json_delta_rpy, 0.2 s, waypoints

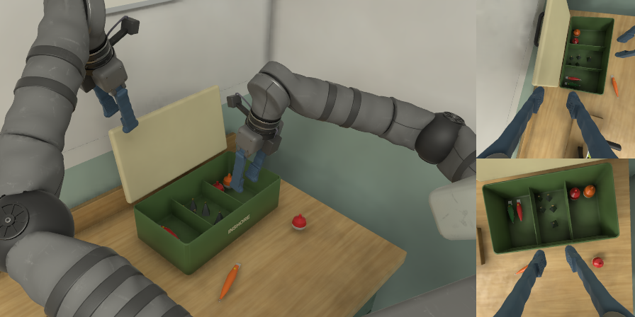R 612 50 187, 22 11 -97, 46 -89 0, 37. L 678 293 359, 34 -21 -92, -87 -45 -22, 43. Camera -104 371 773, 76 -32 -56, -38 -93 2

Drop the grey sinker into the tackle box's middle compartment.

{"done": true}
